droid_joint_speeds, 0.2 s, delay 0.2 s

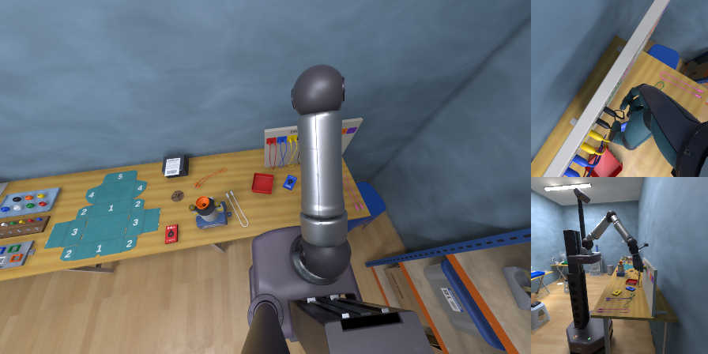R joints -3 47 -30 95 48 35 36, 594 -119 228, 23 60 -77, 18 -80 -57, 13, tips 18 27 108, 17 66 108, 6 44 70, -10 41 63, -21 39 59. Torso joints 792. Base. Camera 11 146 902, 51 -5 -86, -10 -99 0

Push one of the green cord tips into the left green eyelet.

[0.00, -0.35, -0.10, 0.53, -0.01, -0.15, -0.02, 0.90, 0.000, 0.000, 0.000, 0.000, 0.000, 0.000, 0.000, 0.000, 0.000, 0.000, 0.000, 0.000, 0.000, 0.000, 0.000, 0.000, 0.000, 0.000, 0.00]
